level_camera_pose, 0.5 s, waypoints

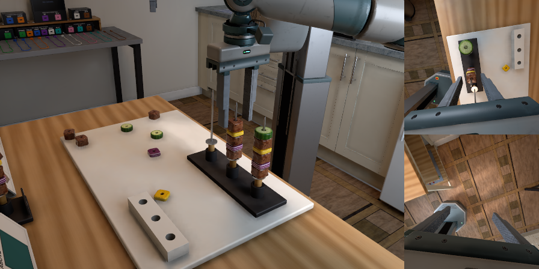R -214 202 1632, 0 100 0, -8 0 100, 128. L 77 316 699, 1 100 0, -84 1 -54, 56. Base. Camera 496, 1 46 89, 100 -1 0
R447551658500600500492500600128 L519579425501600500416501446056 B500500500

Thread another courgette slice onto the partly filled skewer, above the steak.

L507561438500600500418500443056
